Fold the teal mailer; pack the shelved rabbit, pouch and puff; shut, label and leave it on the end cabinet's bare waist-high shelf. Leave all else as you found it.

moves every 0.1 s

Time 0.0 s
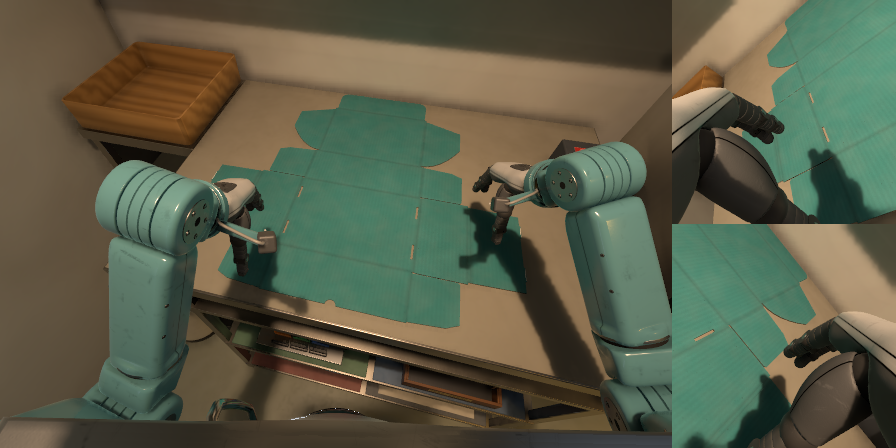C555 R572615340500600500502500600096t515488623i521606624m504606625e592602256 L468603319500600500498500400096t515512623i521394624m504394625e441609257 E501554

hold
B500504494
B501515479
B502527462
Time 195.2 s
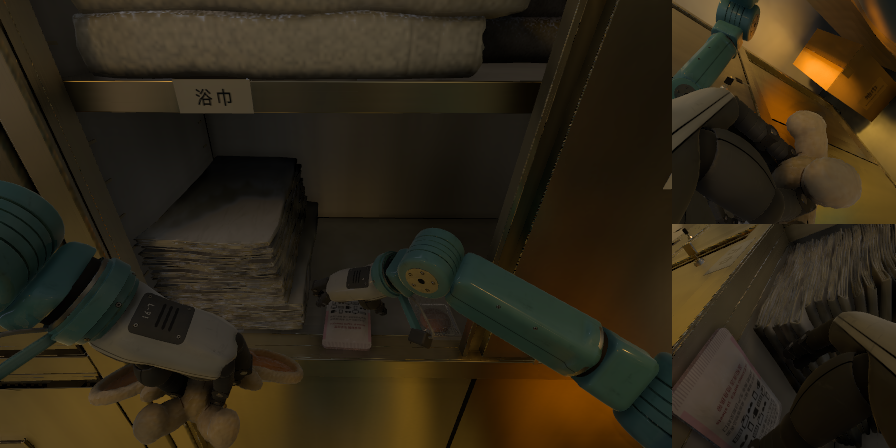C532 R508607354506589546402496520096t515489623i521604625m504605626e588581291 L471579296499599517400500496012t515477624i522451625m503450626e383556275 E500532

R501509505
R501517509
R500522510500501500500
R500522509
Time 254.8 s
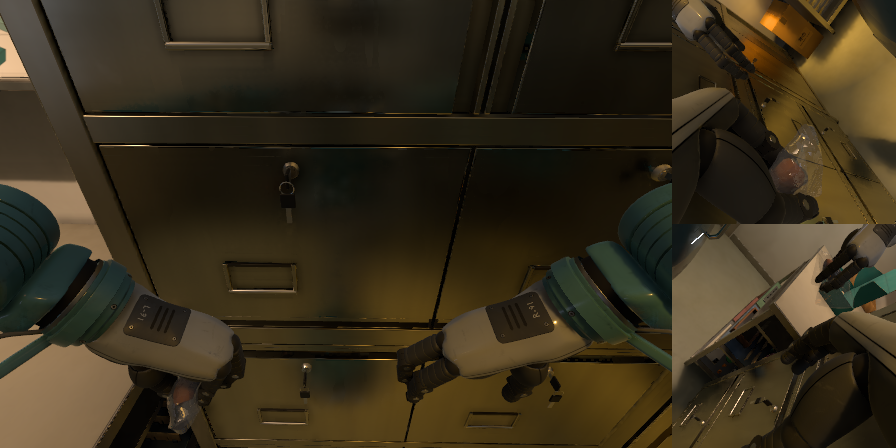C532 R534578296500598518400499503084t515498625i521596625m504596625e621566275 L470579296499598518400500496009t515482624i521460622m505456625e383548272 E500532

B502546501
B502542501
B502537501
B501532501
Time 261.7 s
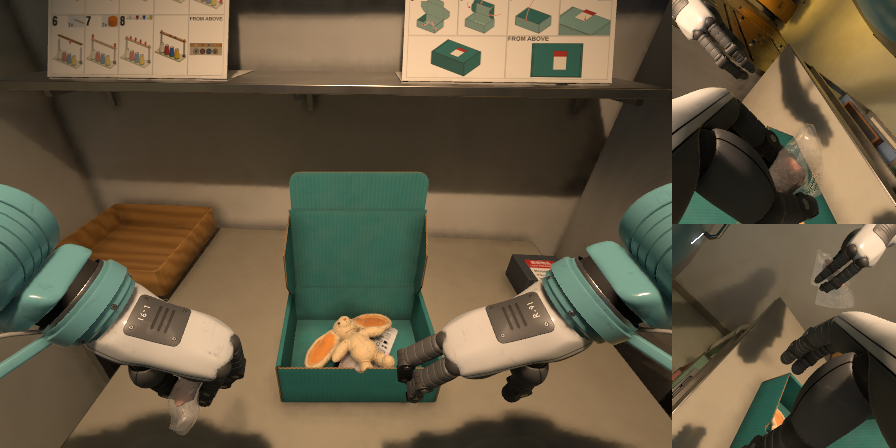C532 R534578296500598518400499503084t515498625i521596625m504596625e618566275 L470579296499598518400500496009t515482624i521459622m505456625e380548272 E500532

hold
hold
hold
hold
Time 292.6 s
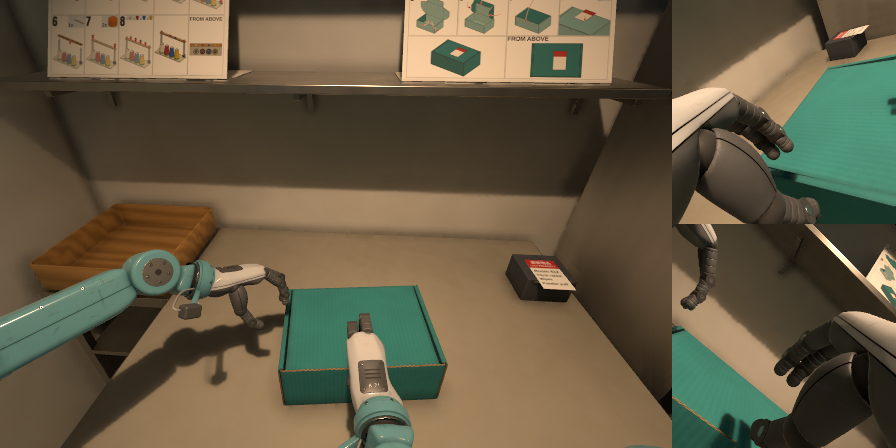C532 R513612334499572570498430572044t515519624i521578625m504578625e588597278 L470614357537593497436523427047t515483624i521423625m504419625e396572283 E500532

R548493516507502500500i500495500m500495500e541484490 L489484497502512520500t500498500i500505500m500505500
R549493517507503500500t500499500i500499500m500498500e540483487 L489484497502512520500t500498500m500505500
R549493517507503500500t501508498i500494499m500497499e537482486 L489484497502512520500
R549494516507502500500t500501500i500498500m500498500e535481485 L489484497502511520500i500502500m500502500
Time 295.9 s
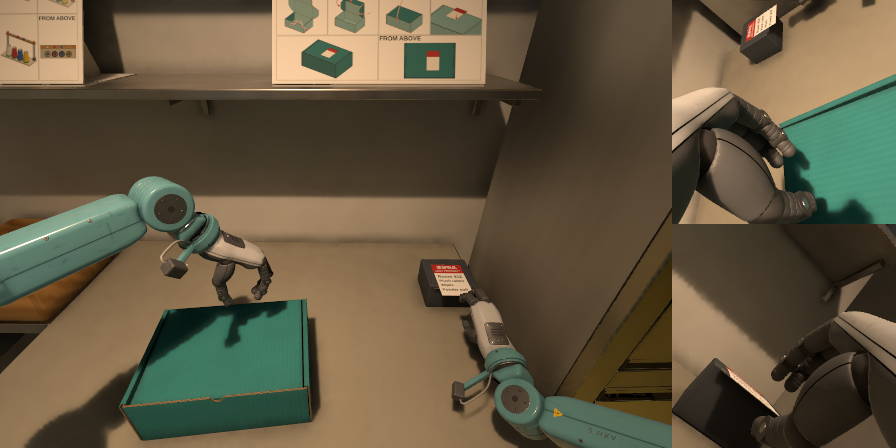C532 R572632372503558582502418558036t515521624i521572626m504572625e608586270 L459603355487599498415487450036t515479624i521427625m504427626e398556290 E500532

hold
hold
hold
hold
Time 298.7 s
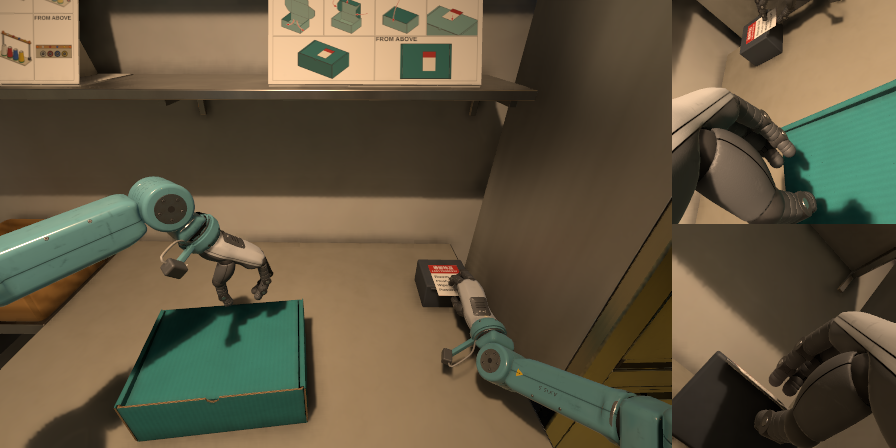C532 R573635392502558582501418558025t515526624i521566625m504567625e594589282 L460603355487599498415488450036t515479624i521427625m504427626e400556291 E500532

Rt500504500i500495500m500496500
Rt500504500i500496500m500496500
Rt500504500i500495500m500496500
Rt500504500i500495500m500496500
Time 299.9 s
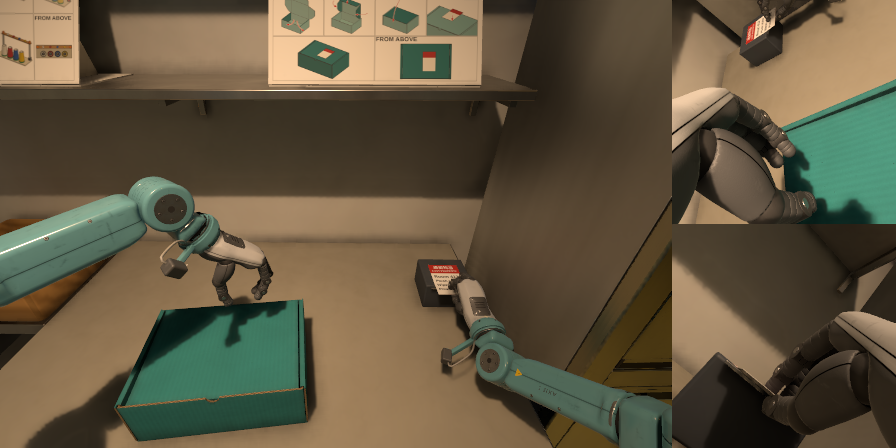C532 R573635392502557582501418557000t515542623i522555625m504556625e594589282 L460603355487599498415488450036t515479624i521427625m504427626e400556291 E500532

Rt504526487i498478490m501489495
Rt503523488
R498504500499499500500
R499504497
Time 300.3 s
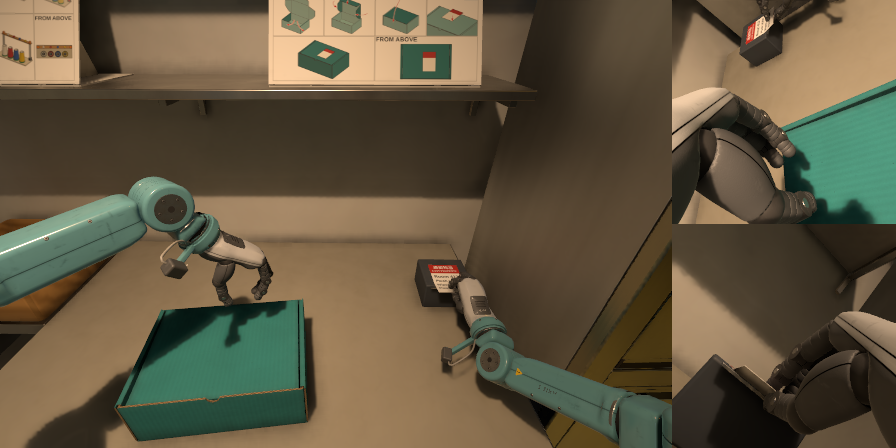C532 R574634392502557582501418557000t516543622i522554625m505555624e594589282 L460603355487599498415488450036t515479624i521427625m504427626e400556291 E500532

R499503491
R499501483i497479489
R499497473e526496485
R500494470t502522489i497476488m500489494e528494483
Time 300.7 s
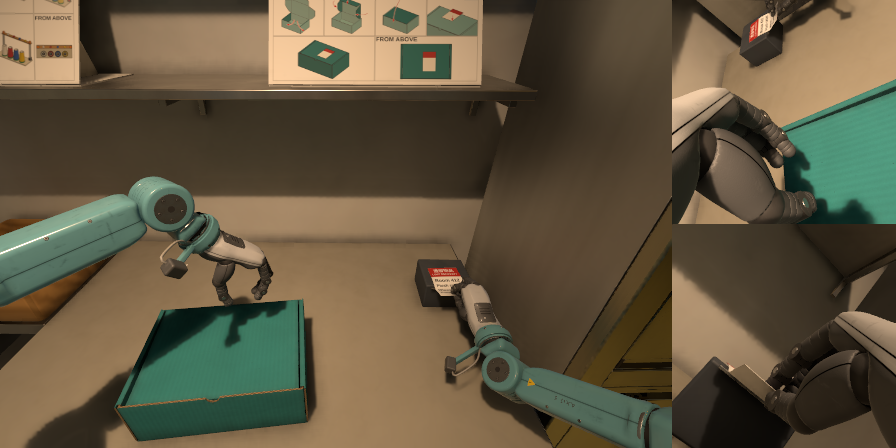C532 R573633385501557582501418557000t516545621i523554625m505556625e600588279 L460603355487599498415488450036t515479624i521427625m504427626e400556291 E500532

R500494470e527494482
R500489468t502520491m500487493e527492480
R500479463t504521489i498480490m501490495e530488478
R500472460501500500500t504522489e530484477
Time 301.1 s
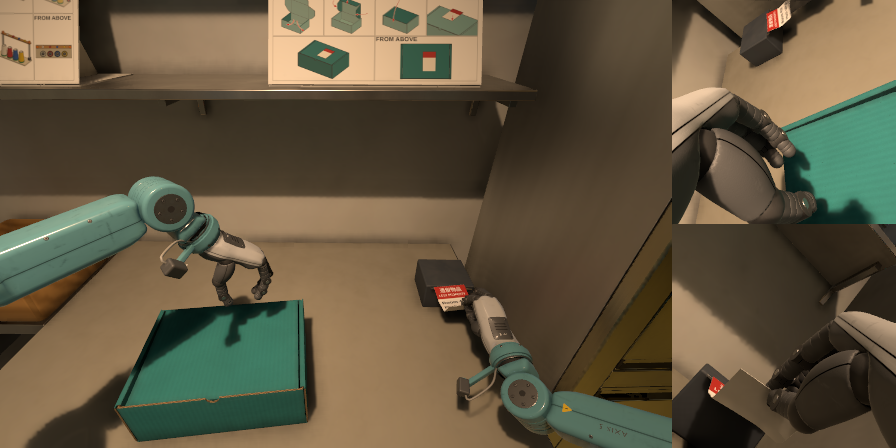C532 R573626370502557582501418557000t515546621i520554625m503556625e612585270 L460603355487599498415488450036t515479624i521427625m504427626e400556291 E500532

R500469461502500500500
R500465466504500500500
R500459473508500500500
R500459482511500500500
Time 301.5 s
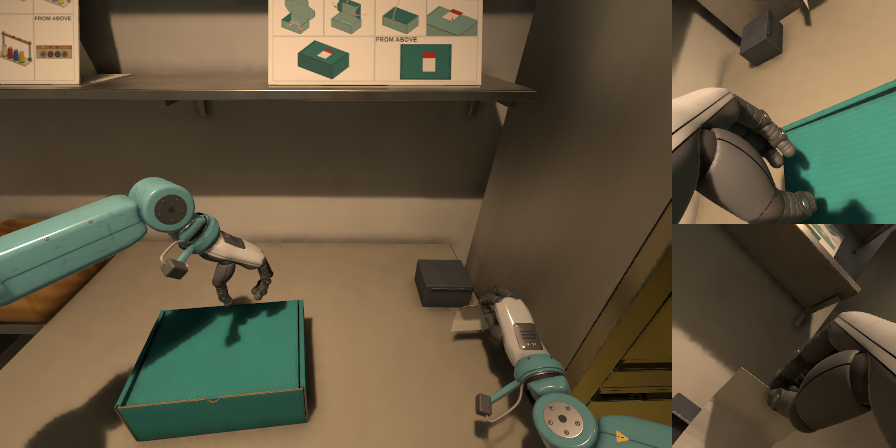C532 R573613357502552585501415552000t515547621i520554625m504556625e622578261 L460604355487599498415488450036t515479624i521427625m504427626e400556291 E500532

R499468488510500500500
R499480493506500500500
R500491498
hold
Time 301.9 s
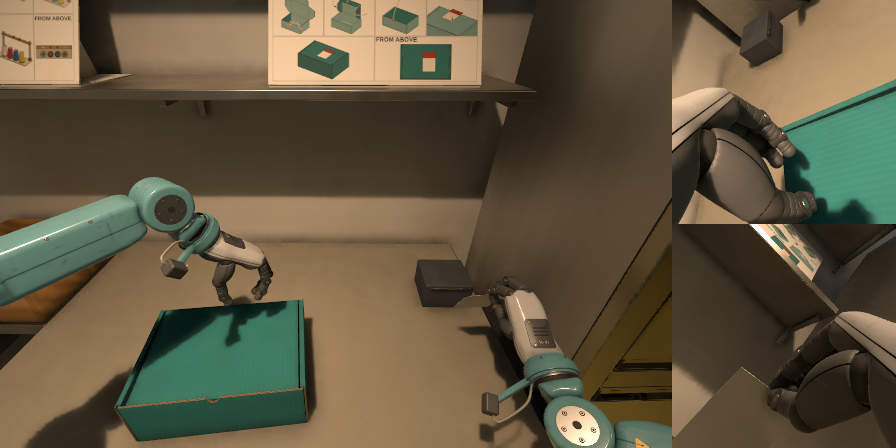C532 R573603354502544590501410544000t515547621i520554625m504556625e625576258 L460604355487599498415488450036t515479624i521427625m504427626e400556291 E500532

hold
R500500500
B500504502
B498516507
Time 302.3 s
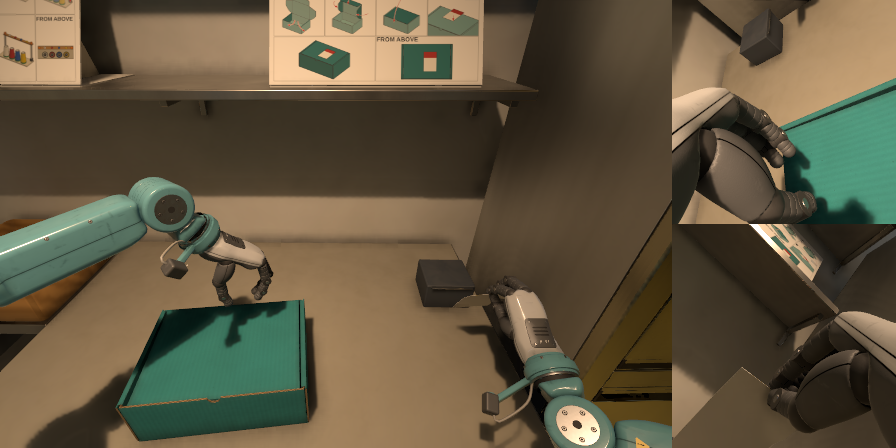C532 R573603354502544590501410544000t515547621i520554625m504556625e624576258 L459603355487599498415487450036t515479624i521427625m504427626e400556291 E500532

B496531514
B495544520
B495551523
B495552523
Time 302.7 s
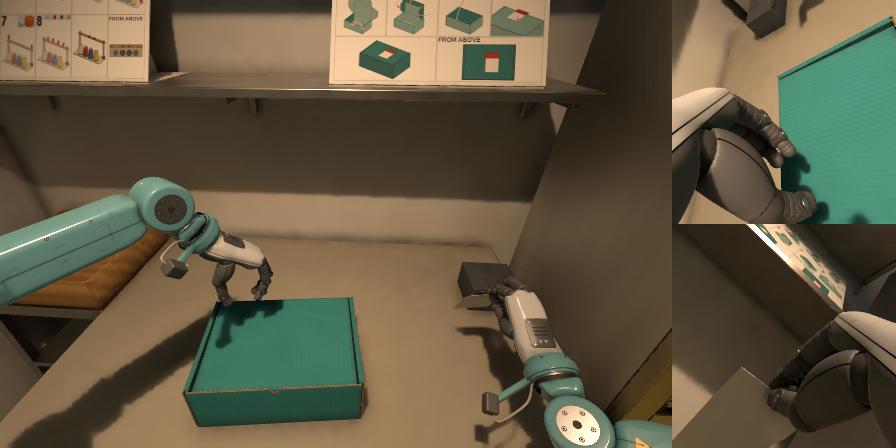C532 R573603354502544590501410544000t515547621i520554625m504556625e625576258 L460603355487599498415488449036t515479624i521427625m504427626e400556291 E500532

B495545520
B496534515
B498518508
hold
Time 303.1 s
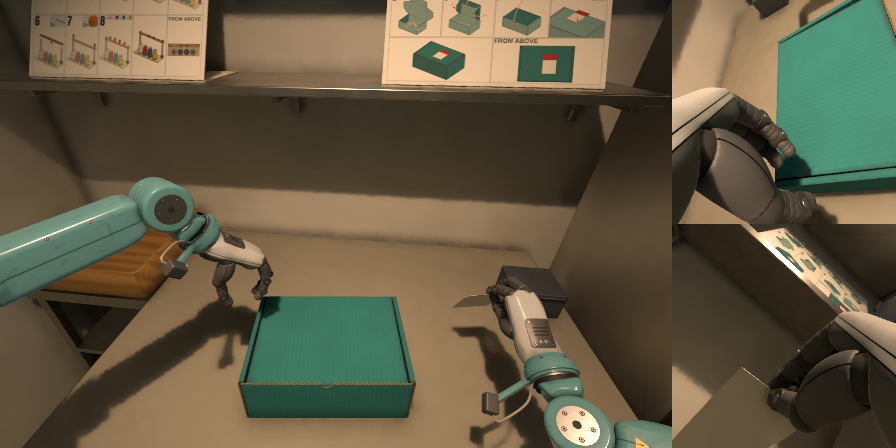C532 R573603354502544590501410544000t515547621i520554625m504556625e626576258 L460604355488599498414488450036t515479624i521427625m504427626e401556291 E500532

hold
hold
hold
hold
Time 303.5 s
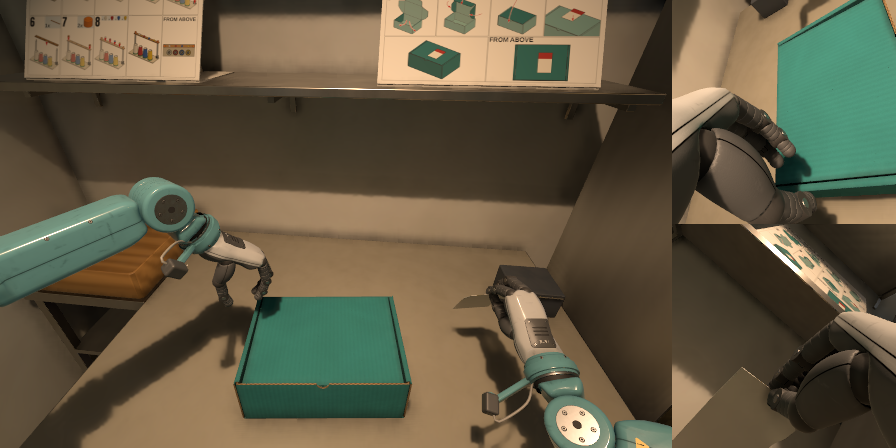C532 R573603354502544590501410544000t515547621i520554625m504556625e625576258 L460604355487599498415488450036t515479624i521427625m504427626e400556291 E500532

hold
hold
hold
hold
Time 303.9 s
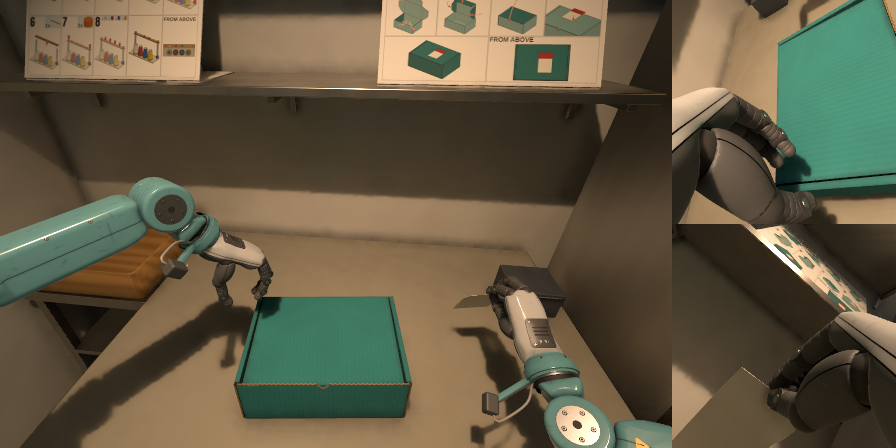C532 R573603354502544590501410544000t515547621i520554625m504556625e625576258 L460603355487599498415488450036t515479624i521427625m504427626e400556291 E500532

hold
R490498500
R477496500501501500500t503522488m500491495
R462494501502501500500
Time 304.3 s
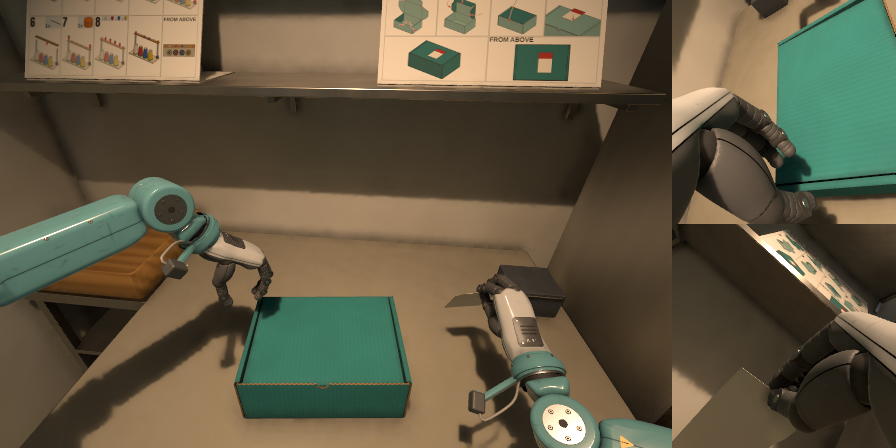C532 R566602354502543590501410543000t515547621i520554625m503556625e623578260 L460603355487599498415488450036t515479624i521427625m504427626e400556291 E500532

R452493501502501500500
R447492501503501500500e468521526
R446492501503501500500e464520527
R446492501502501500500e461520524
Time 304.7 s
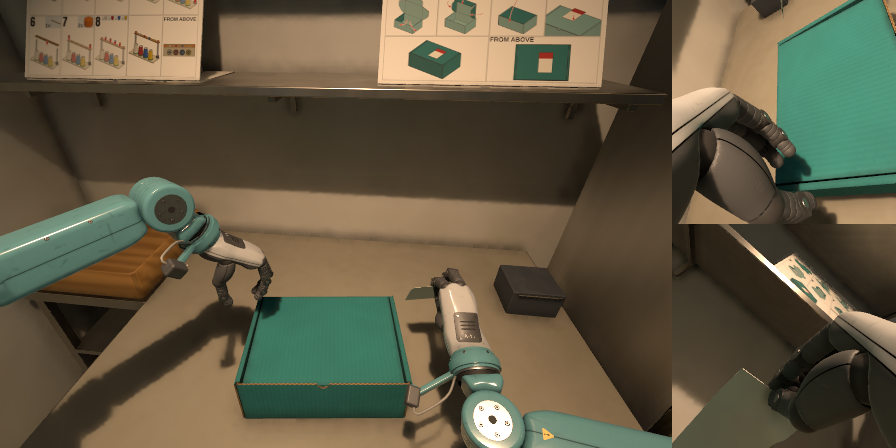C532 R547599355504540592502408540000t514547621i520554625m503556625e610587270 L460603355487599498415488450036t515479624i521427625m504427626e400556291 E500532

R447493500502501499500e458519522
R447496498502501500500e456517519
R447501496e454516515
R446505494e453515512
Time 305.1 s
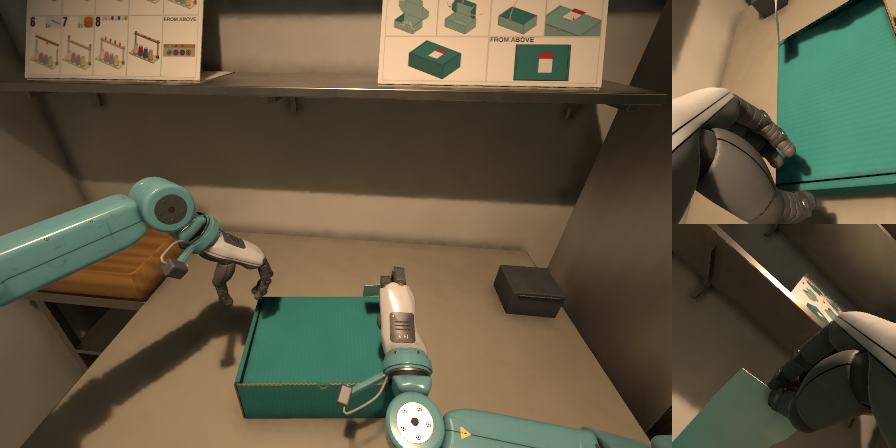C532 R521597354505538592502407538000t514547621i520554625m503556625e591595278 L460603355487599498415488450036t515479624i521427625m504427626e400556291 E500532

R448507493e453513509
R452509492e456511505
R459511492
R474515490m502491496
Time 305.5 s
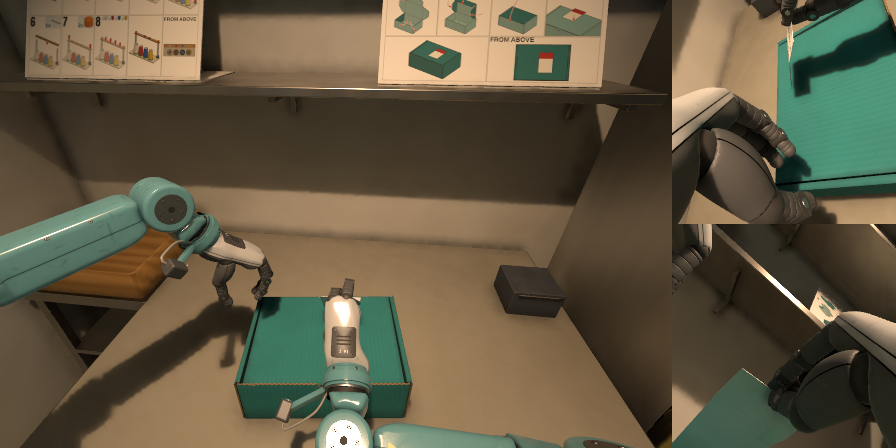C532 R502602350505538592502407538000t514547621i520554625m503556625e572600281 L460603355487599498415488450036t515479624i521427625m504427626e400556291 E500532

R489518488
R498520487
R500519486 L503500501500501500500
R500518487 L514503503499506502500
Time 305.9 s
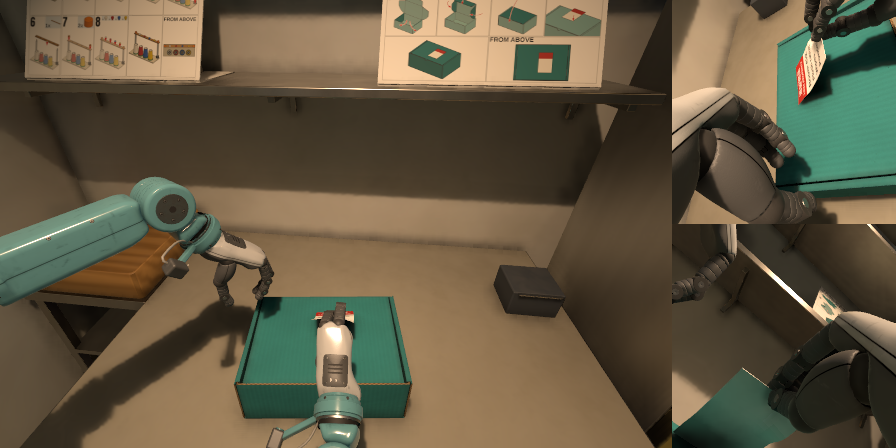C532 R501610345505538592502407538000t515547621i520554625m504557626e569603277 L461604356487599498414487451036t515479624i521427625m504427626e400556291 E500532

R500519488 L528505506499511504500
R501520491e497505494 L540507509499515505500
R501520492e496504495 L545508510498517506500
R500516494e497504496 L546511510498517506500
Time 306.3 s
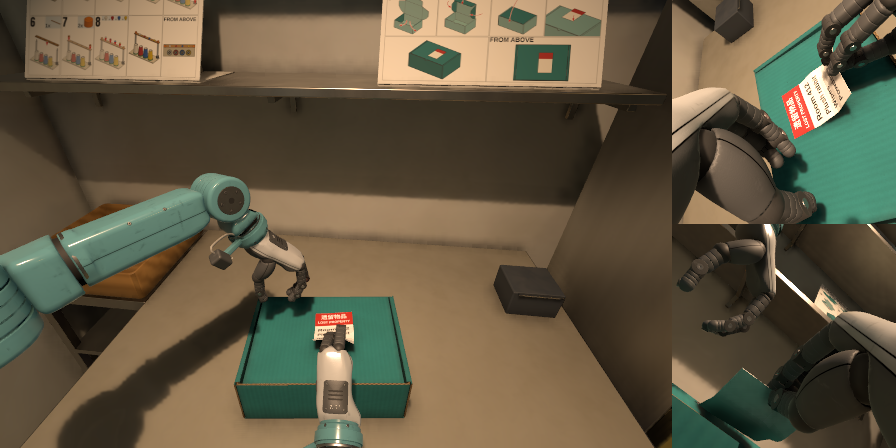C532 R501618341505538592502407538000t515547621i520554625m504557626e568606274 L477607359479598499406479472036t515479624i521427625m504427626e417556299 E500532

R500512496 L546515508499514505500
R500507498 L543525505500508503500
L538533502
L524531500
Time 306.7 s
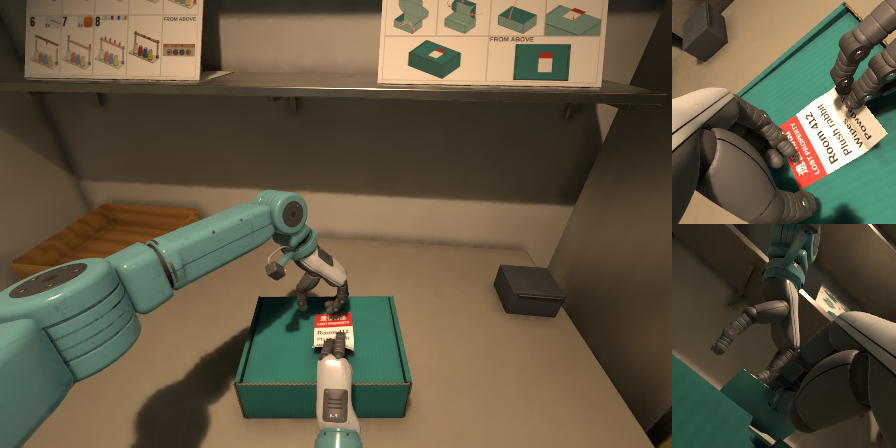C532 R501620340505538592502407538000t515547621i520554625m504557626e568607273 L494618361475597500405475482036t515479624i521427625m504427626e439559303 E500532

L512524500
L504518501
L501513500
L499510500
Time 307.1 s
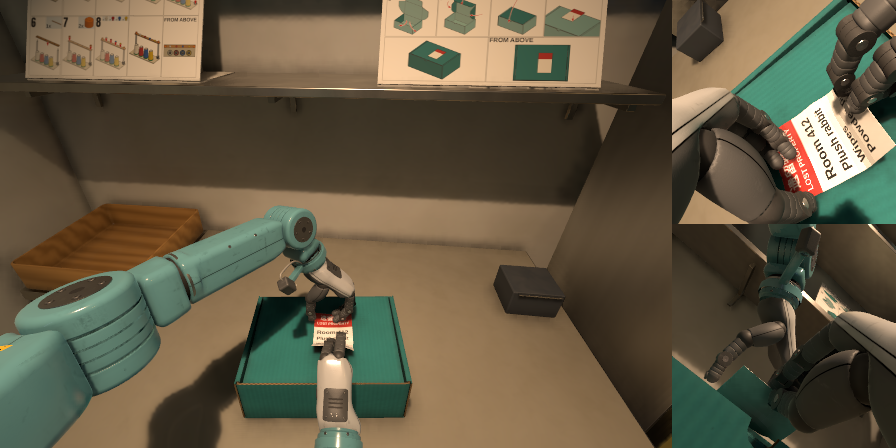C532 R501620340505538592502407538000t515547621i520554626m504556626e568607273 L497623362476597501405477481033t515479624i521431624m504430625e443563303 E500532

hold
Li501495502m500497501
Li501494502m500496501
Li501492502m500495501
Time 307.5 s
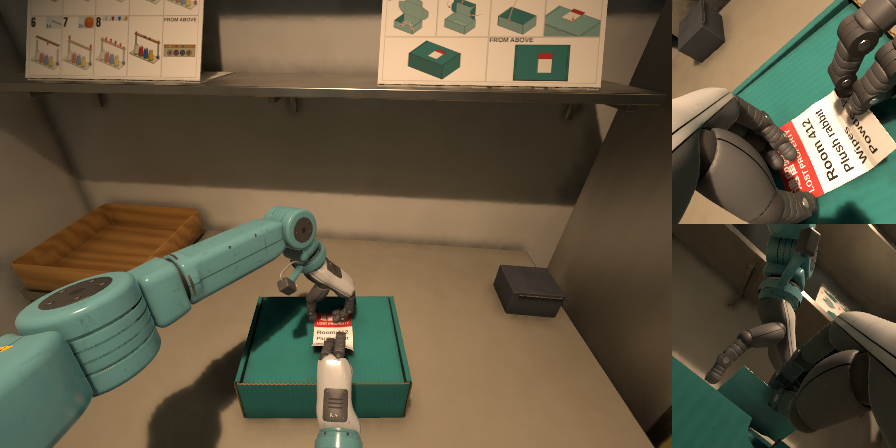C532 R501620340505538592503407538000t515547621i520554626m504556626e568607273 L497623362477597501404477481033t515479624i521432624m504430625e443563302 E500532

Lm500495501
R500500501 Li500490502m500495501
R500500502 Li500490502m500495501
Li500489502
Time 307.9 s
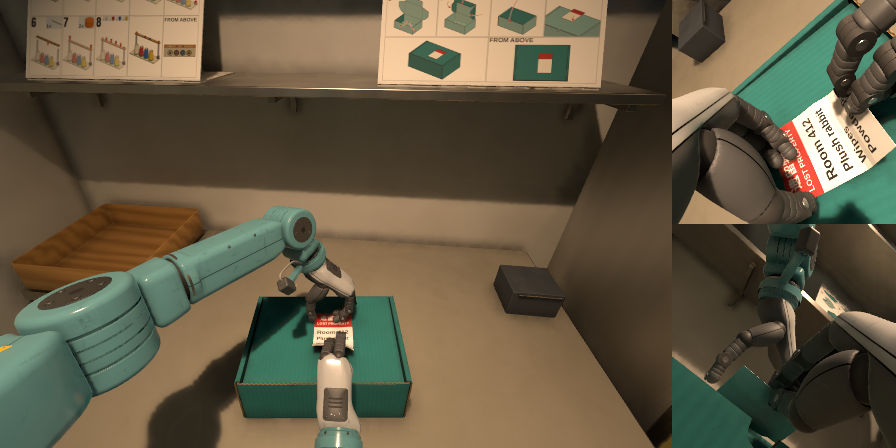C532 R501620341505538592502407538000t515547620i520554626m504556626e568607273 L497623362477597501404477481034t515479624i521431624m504428625e443563303 E500532

Li501488502
hold
Li501487502m500496502
R500500502t501512495i500489496m500495498
R501498504t501500500i500499500m500499500 Li500486502
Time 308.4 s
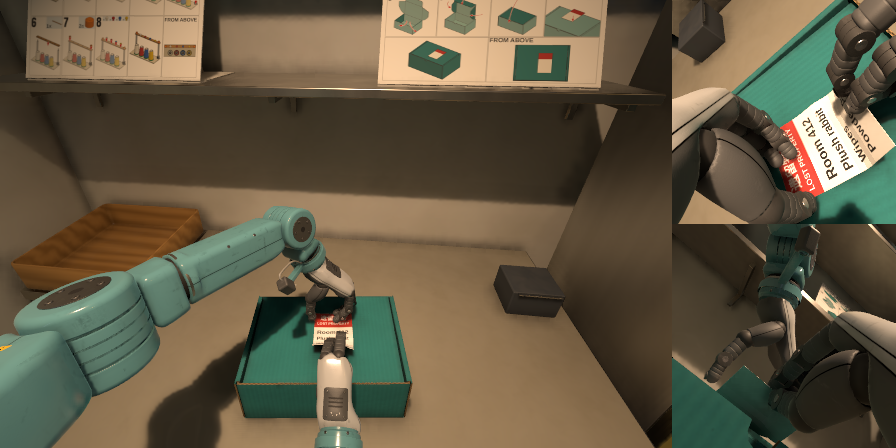C532 R501620341505538592503407538000t514547621i520555626m504556626e568607273 L497623362477597501404477481035t515479624i521431625m504427625e443563303 E500532

R501496505t500499500i500501500m500501500 Li500485502
R500495506499500499500t500498500i500501500m500502500
R500496505497500500500t500498500i500501499m500502499 Li500485502
R500495503496500500500t500497500i500502499m500503499 Li500484501
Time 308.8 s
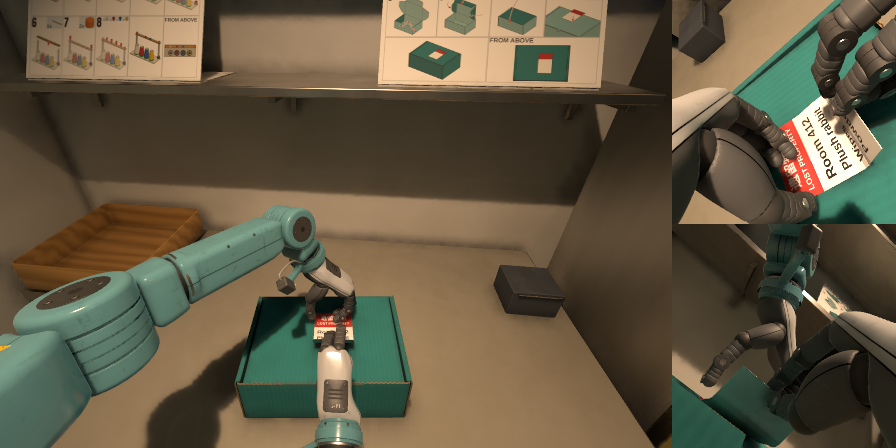C532 R501618342505540592502408540000t515545621i520557626m504559626e569606274 L497623362477597502404477481035t515479624i521430625m504427625e443563303 E500532

R500496501495500500500t500487502i500510499m500508499 Lm499497501
R501498498495500500500t500480503i500511500m500508500 Li500483501
R501500495495500500500t501479503i501508500 Lm499498501
R501500494495500500500t501482502i501502500 Li501482501
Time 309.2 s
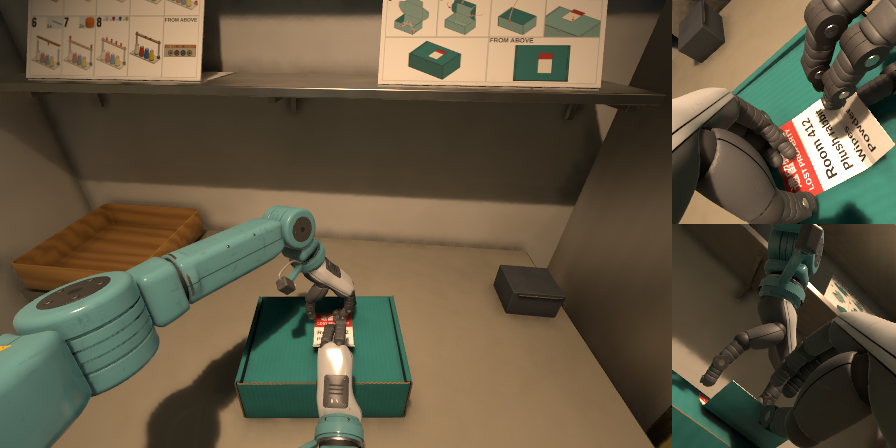C532 R501617341505546589502411546024t515528623i520567625m504567626e570606274 L496623362477597501404477481036t515479624i521430625m504427625e443563303 E500532

R500500493496500500500t501488501
R500500490497500501500
R499499485497500501500t500501500 Li501481502m500498502
R501500485t500508500
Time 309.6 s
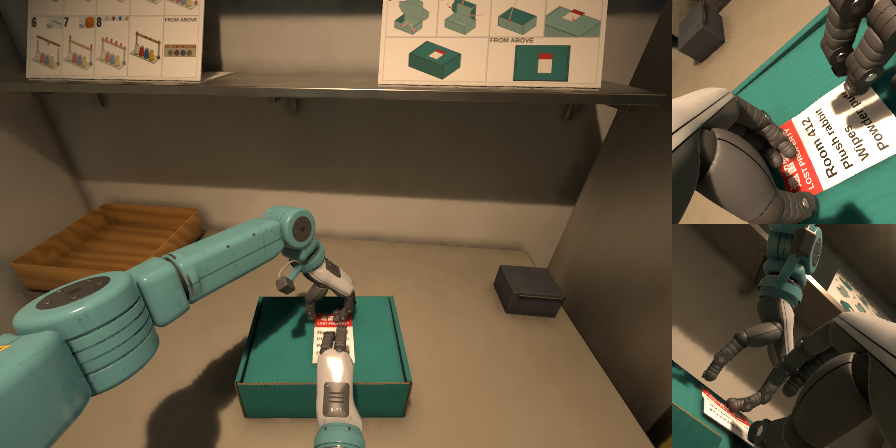C532 R501617336504550586503414550035t516517625i521567625m504567626e571607272 L496623362477597502404477481036t515479624i521429625m504426625e443563303 E500532

R501499484498500500500t499510500e502502496 Li501481501
R500497482497500500500e502502497 Lm500499501
R500496486
R501498494 L498510500499500502500i500481501
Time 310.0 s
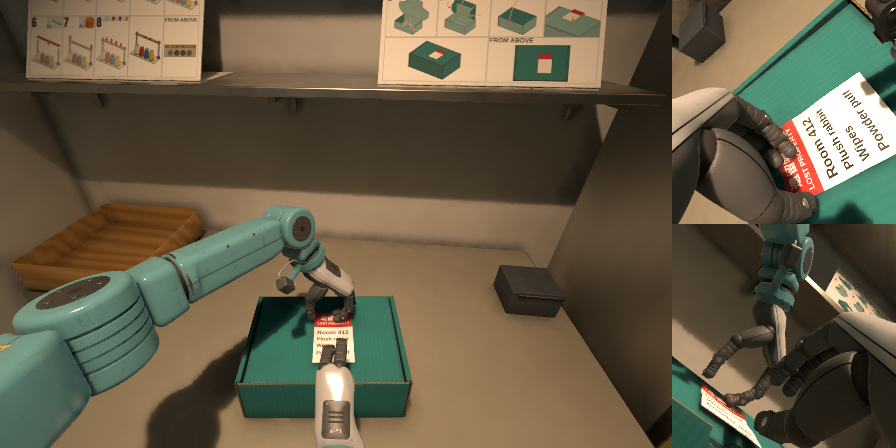C532 R501616329505553585503415553026t515526625i521567625m504567626e572608271 L496622362477597502404477481036t515479624i521428625m504427626e443563303 E500532

R501500500 Lm500499500
hold
hold
hold
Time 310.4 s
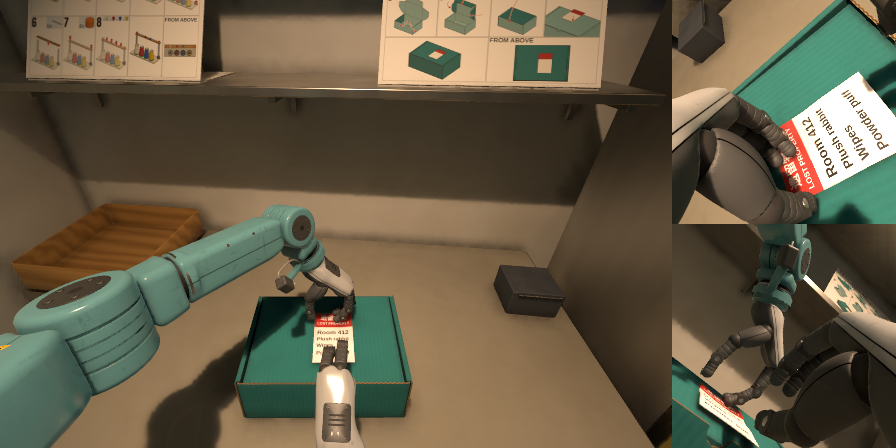C532 R501615328505553585503415553025t515527624i521567625m504567626e572608270 L496622362477597501404477482037t515479624i521427626m504426626e443563303 E500532

hold
Lm500501499
R500501502
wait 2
R511497500t500497500i500503500m500503500 L499503499
R524495499499500500500t500492500i500509500m500508500 L500495497i500482500
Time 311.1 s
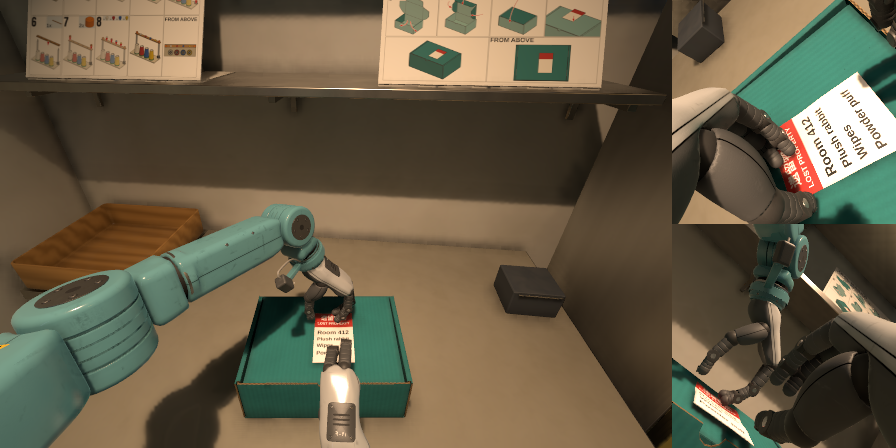C532 R504615328505553585503415553028t515525625i521568625m504569626e574608270 L496622361476597501404477482040t515479624i521421627m504427625e443563302 E500532

R540493498498500500500t500486500i500514500m500513500e539491496 L501491491e486493501
R550492499496500500500t500483500i500517500m500516500e549485495 L500489485i500496499
R553495506492499500500t500483500i500516500m500516500e554479495 L499493480i500512500
R553500513488498500500e555473494 L499501479i500516500
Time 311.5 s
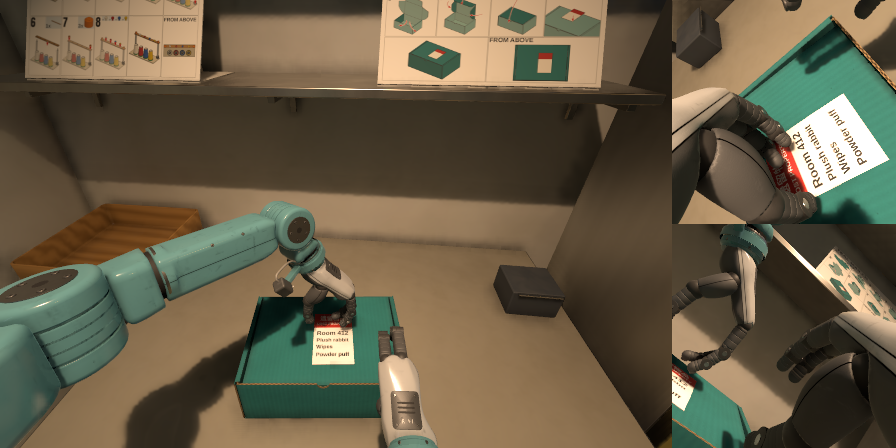C532 R525613329503561579502421561066t515506625i521588625m504587626e593602268 L496619355475597501405476482042t515479624i521417626m504427625e436561303 E500532

R554502518485498500500e554467493 L500510484
R553502518485498500500e549463491 L500515491i500507499
R543502514488498501500 L500515497
R530501511491499501500 L500511499
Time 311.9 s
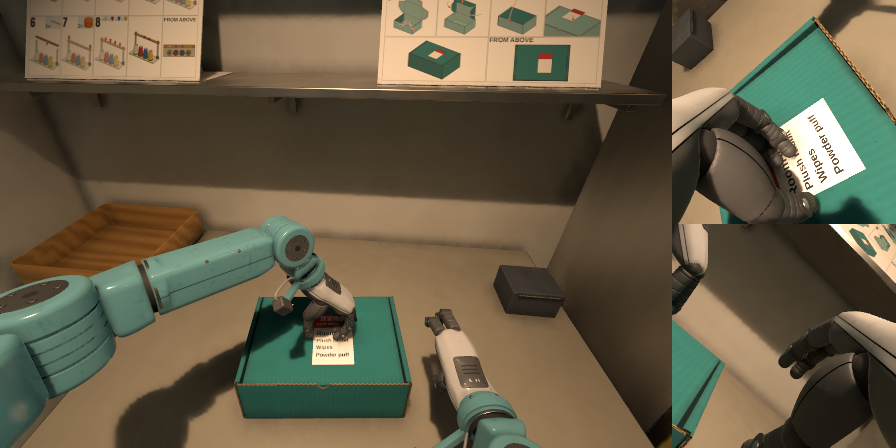C532 R543614334501574567500433574073t515503625i521591625m504590626e613588264 L496623351475597501405476481036t515479624i521428625m504427625e432564301 E500532

R516501506495500500500 L499509499
L498507499i500498501
L497500498i501496502m500499501
R500500501500500500500 L497493495
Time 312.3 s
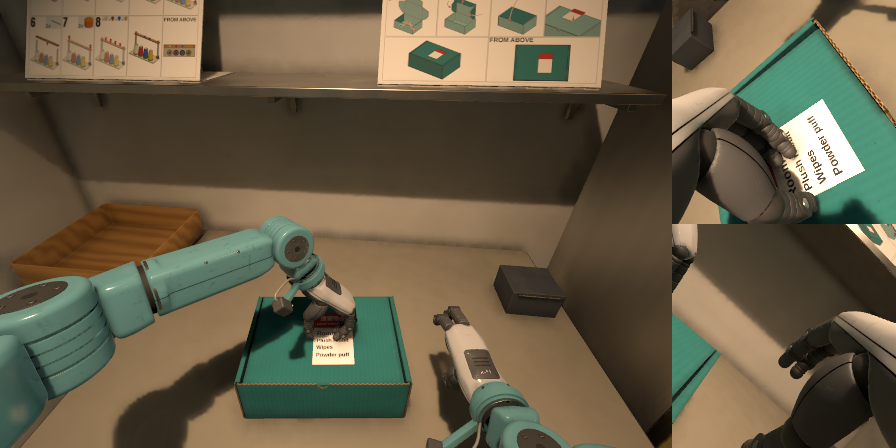C532 R547614336501577564500436577073t515502625i521591625m504590626e616585263 L496623351476597501405476481035t515479624i521429625m504428625e432564301 E500532

L499491483i501496501
L500493472i500499500
L499503476i500501500
L499511488
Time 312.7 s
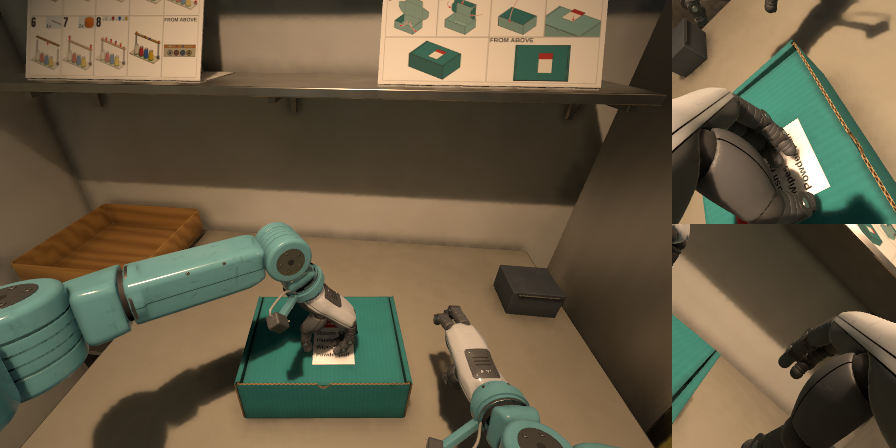C532 R547614336501577564500436577073t515502625i521591625m504590626e617585263 L496621342475597501405476481037t515479624i521426626m504427626e426564300 E500532

L500512496
L501509499i500501499
hold
L498507500i500497500
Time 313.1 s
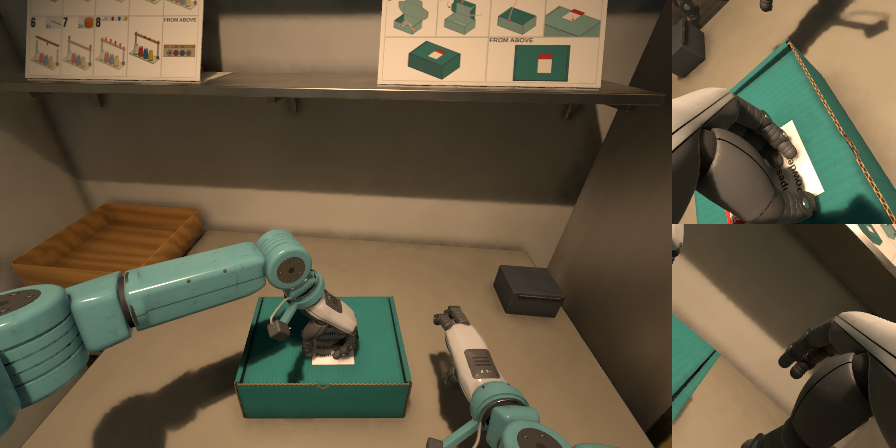C532 R547614336501577564500436577073t515502625i521591625m504590626e617585263 L497624342476597501405477481035t515479624i521430624m504428625e425565300 E500532

hold
Li500496501
Li500495501
hold
R499500500 Li500494502
R499500499
Li500493502
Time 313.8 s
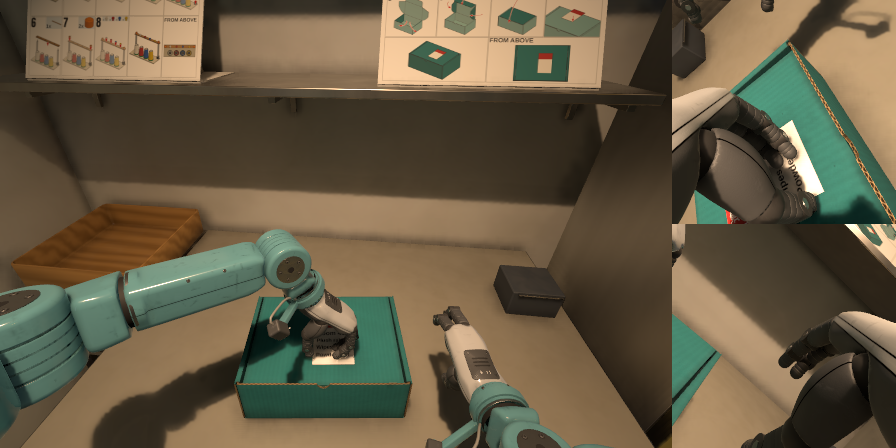C532 R547614335501577564500436577073t515502625i521591625m504590626e616585263 L497624342476597501404477481035t515479624i521430625m504428625e425565300 E500532

Lm501499500
Li500492501
hold
Rt500494500i500506500m501506500 L496501500t500505500i500486501m500495500
R501501502t500489500i500512500m501512500 L493491500t500511500i501478500m499489500
R502503504499499501500t501487499m500515500 L487481501501498500500t500516500i501472498m499485500
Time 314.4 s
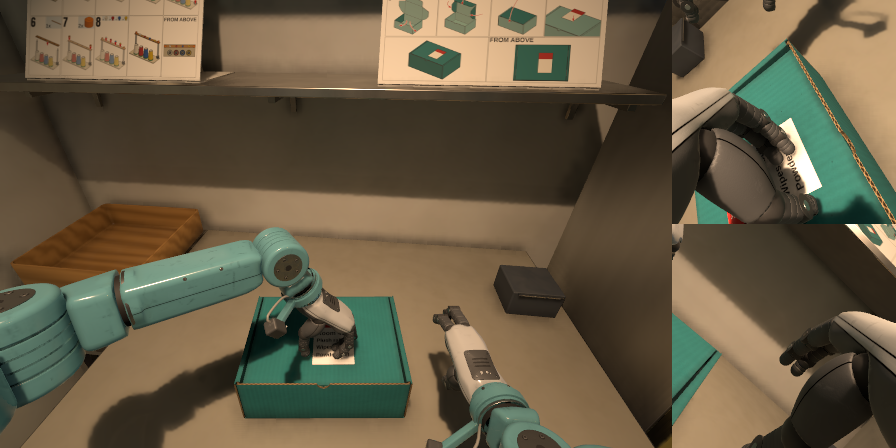C532 R547614335501577564500436577085t515497625i521598626m504596626e617585263 L495622341475597501405476482048t515483624i521418626m505422625e424564300 E500532

R502504504499499503500i500507499 L478474501503493499500t500518500i500480498m500483500e474485496
R502505504499499503500t500496499i500504499 L468477502506487498500t500518500i500489500m500483500e462486490
R503507506499498503500 L461486503508482496500t500516499m500483500e456492484
R504508508498498504500 L457491503508479495500t500512498i500497500m500487499
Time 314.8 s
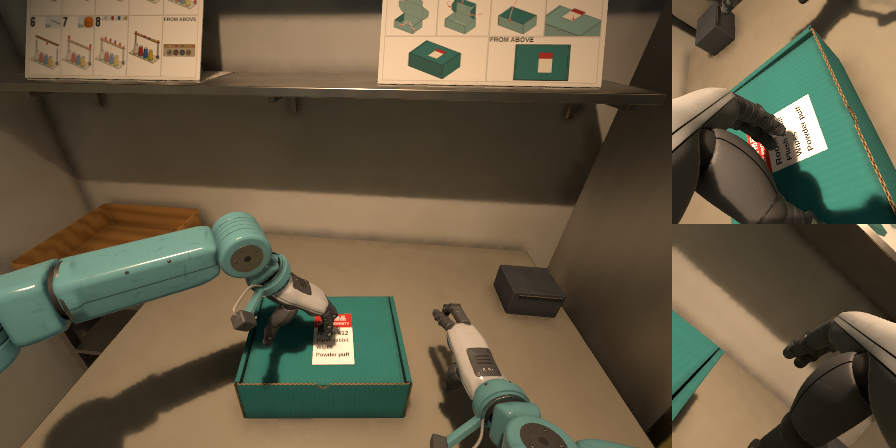C532 R548616338496578563501437578096t515488623i521605625m504606626e618584262 L483613342479598505409482464091t515505624i521397625m504401626e410559296 E500532

R504509509498498505500 L456493503508479496500i500497499
R505510509498497505500 L457493502508479496500m500497500
R505511509498497506500 L457494502509479496500
R505511510498497506500 L459495503509479495500t500501500
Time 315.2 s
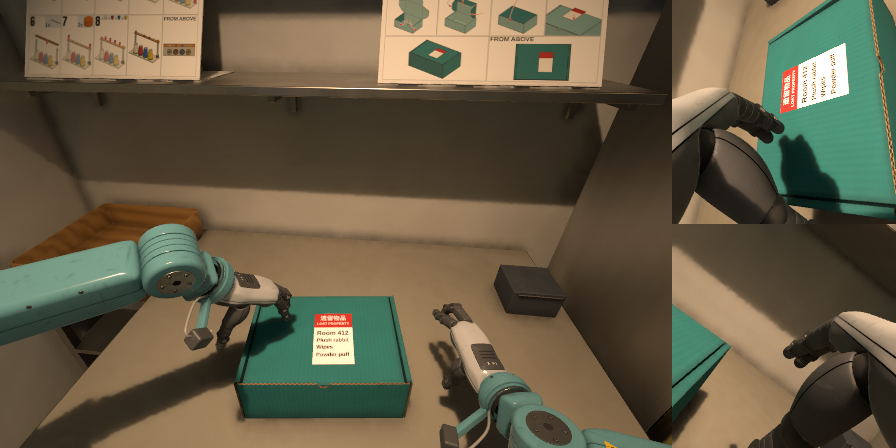C532 R549620341488579560503440580096t515488623i521605625m504606626e619583261 L464610343483598511424494435096t515512623i521395624m504393625e393559285 E500532

R505511510498498505500 L462498503508480494500
R504511509499498505500 L470503502508482491500
R502511508499498504500 L479510501509484488500
R500511508499498503500e498500503 L486515501510485485500
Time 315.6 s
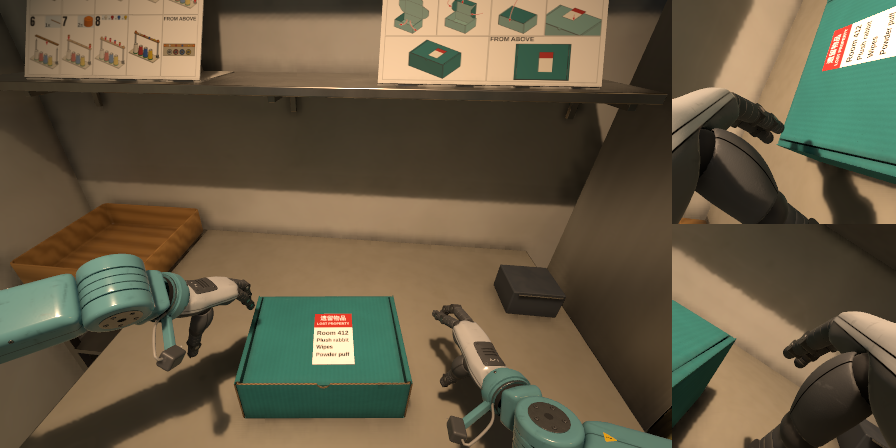C532 R551625345481579558504442581096t515488623i521605625m504606626e620583260 L452610344490598518442509419096t515513623i521394624m504393625e383562273 E500532

R498512509499499503500 L489517501511486484500
R496512508499499502500 L490517501511486484500
R494513507 L490517501510486484500
R492513507500500501500 L489517501510486484500
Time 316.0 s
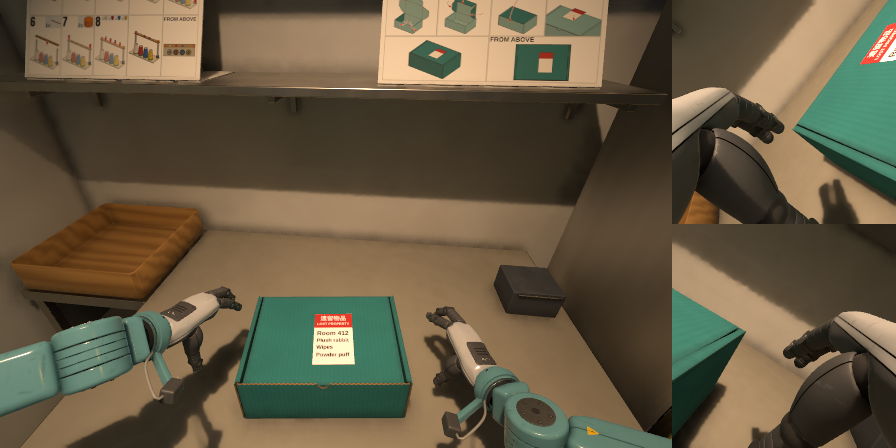C532 R549630349477579556505443582096t515488623i521605625m504607626e617585262 L448618346509594534468535412096t515512623i521394624m504393625e379571263 E500532

R491513507 L489518501511486484500
R491513506 L491519501511487484500
R492512506 L493519501510487485500e508529481
R493510505 L499524505508489488500
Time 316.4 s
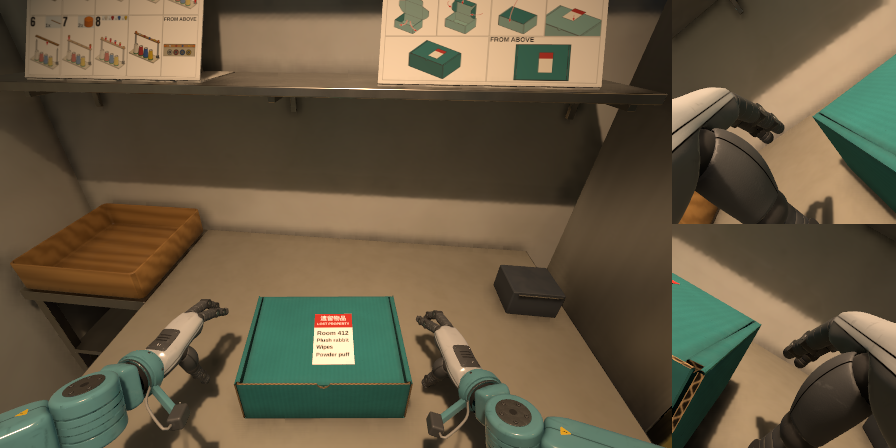C532 R545636351476579557505443582096t515488623i521605625m504607626e612590264 L444626346521584550496552415096t515512623i521394624m504393625e380582253 E500532

R495508504 L509531512505493492500
R496506503 L515533514503497496500
R497504502 L515527513
R498503501 L510517509
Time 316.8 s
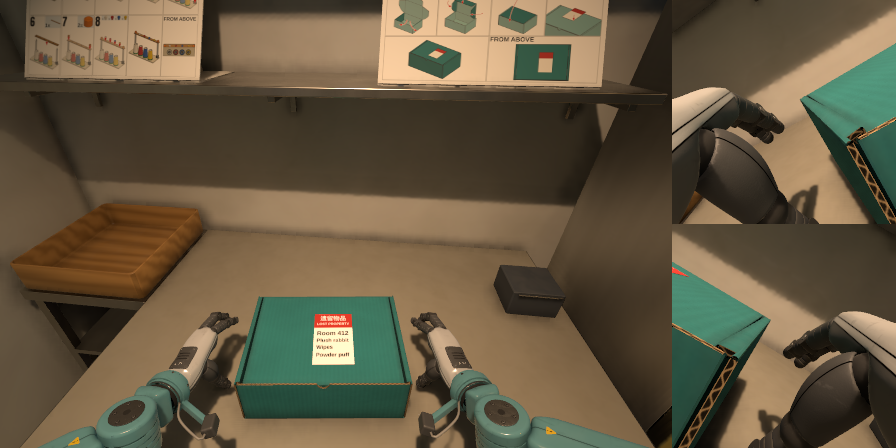C532 R544638353476579557505443582096t515488623i521605625m504607626e610591265 L448637351524579556505557418096t515512623i521394624m504393625e390595253 E500532

L505507504
hold
hold
L500500499
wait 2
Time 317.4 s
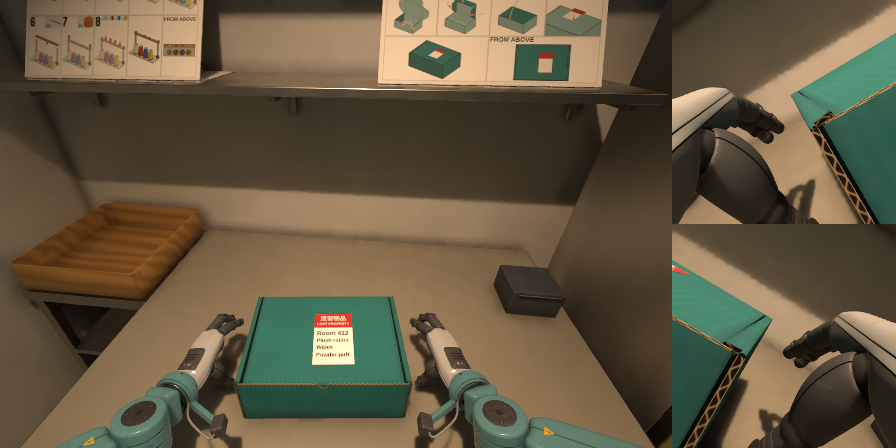C532 R543639353476579557505443582096t515488623i521605625m504607626e610592265 L450640353524579556505557418096t515512623i521394624m504393625e392597254 E500532

hold
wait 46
R493501500 L507502502
R486503501 L514503503
R483503501e489504508 L517502503e510504509
